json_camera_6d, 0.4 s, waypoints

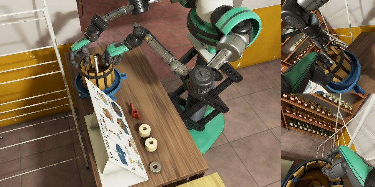R -284 -139 1232, 0 83 56, -100 4 -6, 26, tips 15 26 124, 24 67 125, 6 67 125, -10 40 66, -21 39 59. L -138 -147 1239, -22 69 69, 97 10 22, 25, tips 15 -27 124, 23 -67 125, 6 -67 125, -10 -40 66, -21 -39 59. Base. Camera 1018, 2 -67 -74
{"right": {"position": [-0.284, -0.139, 1.232], "rotation": [0.078, 0.556, -0.827, -0.997, 0.044, -0.064], "gripper": 0.026, "thumb": [0.015, 0.026, 0.124], "index": [0.024, 0.067, 0.125], "middle": [0.006, 0.067, 0.125], "ring": [-0.010, 0.040, 0.066], "little": [-0.021, 0.039, 0.059]}, "left": {"position": [-0.138, -0.147, 1.239], "rotation": [-0.081, -0.718, 0.692, 0.971, 0.100, 0.217], "gripper": 0.025, "thumb": [0.015, -0.027, 0.124], "index": [0.023, -0.067, 0.125], "middle": [0.006, -0.067, 0.125], "ring": [-0.010, -0.040, 0.066], "little": [-0.021, -0.039, 0.059]}, "base": [0.000, 0.000, 0.000]}

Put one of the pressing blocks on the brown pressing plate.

{"right": {"position": [-0.279, -0.175, 1.218], "rotation": [0.118, 0.568, -0.815, -0.993, 0.066, -0.097], "gripper": 0.026, "thumb": [0.015, 0.026, 0.124], "index": [0.023, 0.067, 0.125], "middle": [0.006, 0.067, 0.124], "ring": [-0.010, 0.041, 0.065], "little": [-0.021, 0.039, 0.060]}, "left": {"position": [-0.133, -0.171, 1.204], "rotation": [-0.020, -0.716, 0.698, 0.975, 0.139, 0.171], "gripper": 0.026, "thumb": [0.015, -0.027, 0.124], "index": [0.023, -0.067, 0.125], "middle": [0.006, -0.067, 0.125], "ring": [-0.010, -0.040, 0.066], "little": [-0.021, -0.039, 0.059]}, "base": [0.000, 0.000, 0.000]}
